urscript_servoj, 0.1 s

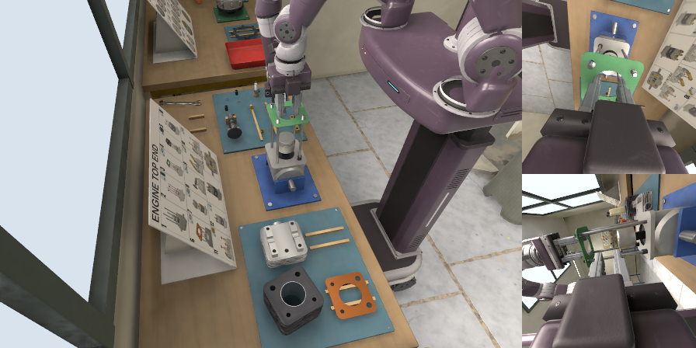R joints 25 83 8 98 -105 -88 81, 377 -101 190, 18 98 0, -1 0 -100, 20. L joints -30 27 22 102 0 29 120, 388 0 258, 0 1 -100, 100 0 0, 32. Torso joints 828. Base. Camera 587 657 787, -12 -65 -75, -98 21 -2
servoj([0.4412, 1.4502, 0.1377, 1.7170, -1.8325, -1.5272, 1.4186]) # right
rq_move(201) # right
servoj([-0.5243, 0.4761, 0.3809, 1.7745, -0.0061, 0.5139, 2.0959]) # left
rq_move(169) # left
set_torso([0.828])
set_base([0.000, 0.000, 0.0000])

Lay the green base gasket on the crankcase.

servoj([-0.5246, 0.5209, 0.4055, 1.7575, -0.0068, 0.4597, 2.0970]) # left
rq_move(159) # left
